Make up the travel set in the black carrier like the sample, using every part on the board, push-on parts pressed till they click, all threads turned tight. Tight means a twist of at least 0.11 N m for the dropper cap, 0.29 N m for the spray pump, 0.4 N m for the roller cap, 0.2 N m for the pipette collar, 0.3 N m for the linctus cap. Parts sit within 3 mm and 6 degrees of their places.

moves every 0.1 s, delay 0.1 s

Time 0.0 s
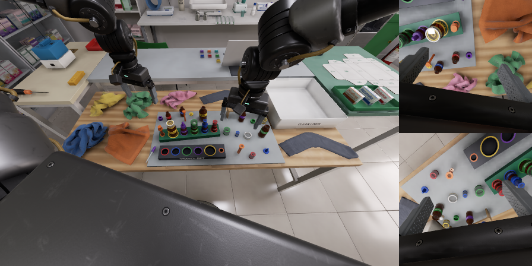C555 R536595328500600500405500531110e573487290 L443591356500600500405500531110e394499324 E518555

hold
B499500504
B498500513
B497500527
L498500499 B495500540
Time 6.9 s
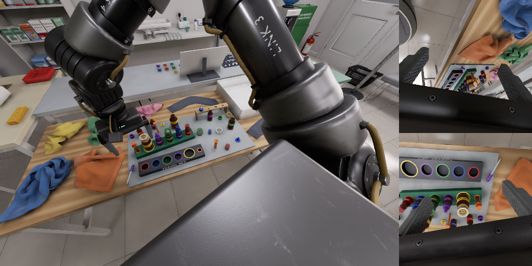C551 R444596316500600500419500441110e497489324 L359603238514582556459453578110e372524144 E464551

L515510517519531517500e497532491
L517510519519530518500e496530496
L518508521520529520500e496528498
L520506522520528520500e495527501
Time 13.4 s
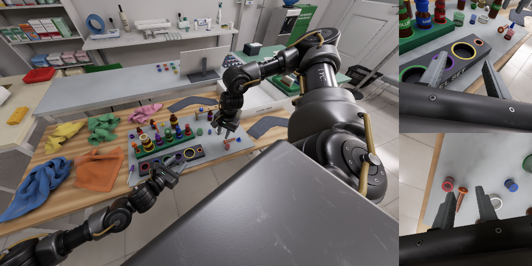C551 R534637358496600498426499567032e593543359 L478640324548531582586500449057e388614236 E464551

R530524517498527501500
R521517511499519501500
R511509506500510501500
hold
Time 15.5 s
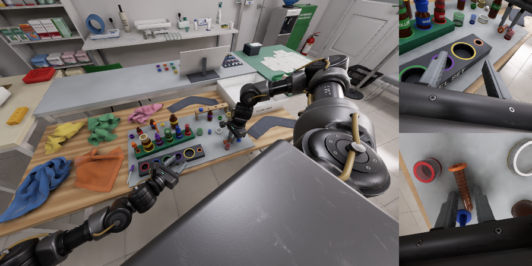C551 R546655364493600497459500591014e601553355 L478640324548531582586500449057e388615236 E464551

hold
hold
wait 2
R500492501
R499485501
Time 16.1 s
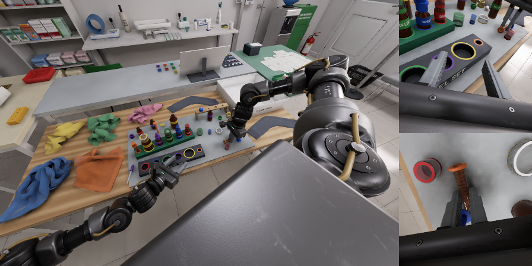C551 R546654364493600497459500591014e601553354 L478640324548531582586500449057e388615236 E464551

R495489502
R491499504
R488508507
R489512507
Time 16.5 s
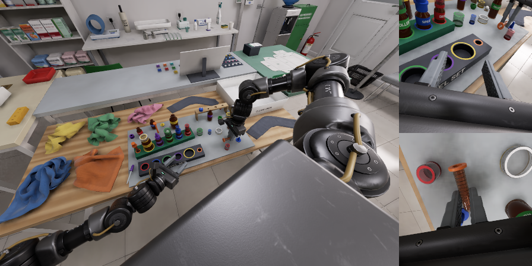C551 R544652365493600497459500591014e600552355 L478640325548531582586500449057e388615236 E464551

R493509504
hold
hold
hold
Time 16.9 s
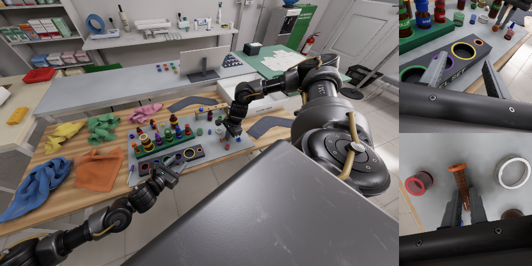C551 R541655366493600497459500591014e596553357 L478640324548531582586500449057e388615236 E464551

hold
R500500500500500500514
hold
hold
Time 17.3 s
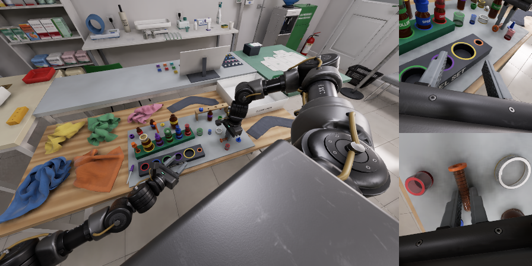C551 R541655366493600497459500591022e597553357 L478640324548531582586500449057e388615236 E464551

hold
R500493500
R499482499
R495474497501500497514
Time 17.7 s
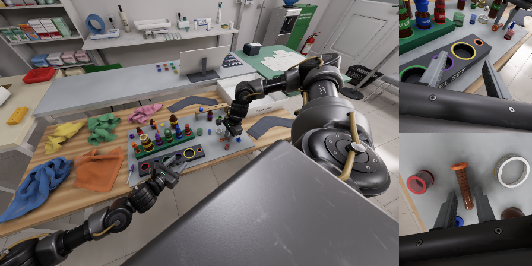C551 R541652366493600497459500591028e597552357 L478640324548531582586500449057e388615236 E464551

R488473494504500490500
R478476491507500482500
R470480488510500475500e403482534
R467484487512500473500e382482528
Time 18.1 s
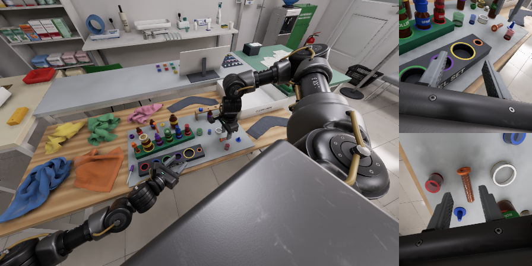C551 R533642363514599506460501591042e576546366 L478640324548531582586500449057e388615236 E464551

R473490490511500476500e387482513
R484497493508500482500e412487501
R496507498504500490500e449492497
R503512500e480499498
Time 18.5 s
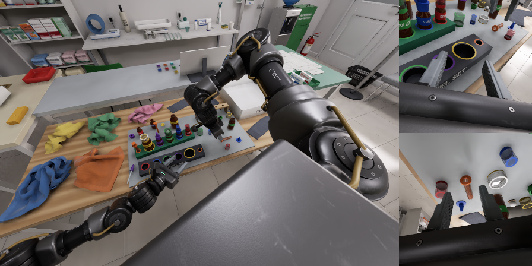C551 R527640360539590517460500591042e541540369 L479640325548531582586500449057e389615236 E464551

R504509502e494500499
hold
hold
hold
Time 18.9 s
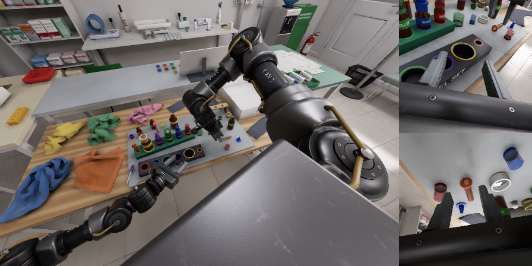C551 R527643360540590517460500591042e539541368 L478640324548531582586500449057e388615236 E464551

R502506502500502500500e499501500
R505514505500503500500e501505501
R508519505
R509520504
